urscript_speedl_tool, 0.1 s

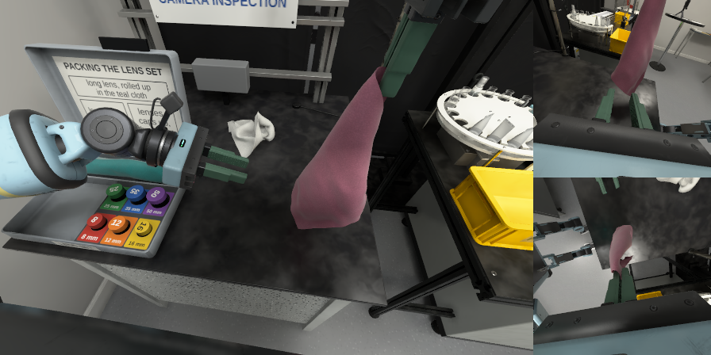R 138 122 243, -6 100 0, 14 1 99, 2. L -48 304 275, 93 37 -3, -3 1 -100, 27. Base. Head 8 50. Camera 461, 0 77 64, 100 0 0

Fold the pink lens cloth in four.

speedl(in_tool([0.000, 0.000, 0.000, 0.00, 0.00, 0.00]), a=5) # right
rq_move(254) # right
speedl(in_tool([0.000, 0.000, 0.000, 0.00, 0.00, 0.00]), a=5) # left
rq_move(192) # left
set_base([0.000, 0.000, 0.00])
set_head([0.00, 0.00])
